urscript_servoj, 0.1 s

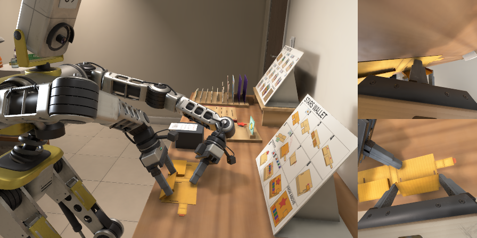R joints 105 20 -120 113 -118 62 -83, 456 -43 38, 48 5 -88, 11 -99 0, 105. L joints 78 7 -97 31 -41 87 -146, 519 12 18, -40 -63 -67, 41 -78 48, 0. Torso joints 315. Base. Camera 635 -805 505, -19 93 -32, 98 20 1
servoj([1.8315, 0.3518, -2.0860, 1.9681, -2.0553, 1.0864, -1.4487]) # right
rq_move(11) # right
servoj([1.3688, 0.1213, -1.6963, 0.5352, -0.7148, 1.5162, -2.5504]) # left
rq_move(255) # left
set_torso([0.315])
set_base([0.000, 0.000, 0.0000])

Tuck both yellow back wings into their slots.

servoj([1.8197, 0.3361, -2.0542, 1.8226, -1.8003, 1.0684, -1.6710]) # right
rq_move(15) # right
servoj([1.3618, 0.1118, -1.7029, 0.5253, -0.7227, 1.5122, -2.5530]) # left
set_base([0.000, 0.000, 0.0001])
